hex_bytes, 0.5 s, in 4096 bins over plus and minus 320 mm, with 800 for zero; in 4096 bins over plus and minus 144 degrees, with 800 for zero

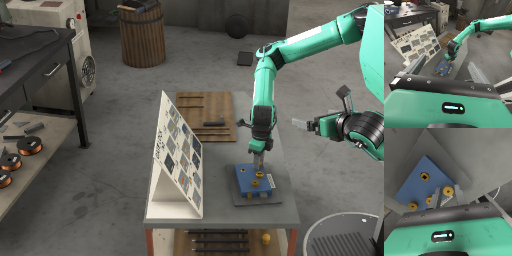R 234 1098 1400, 0 100 0, 49 0 87, 34. L 326 703 1092, -40 37 84, 91 4 41, 110. Base. Camera 1152, -1 56 83, 100 1 0

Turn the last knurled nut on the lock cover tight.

8018038027FE7FF4A3B1E800800800800800800000800800800
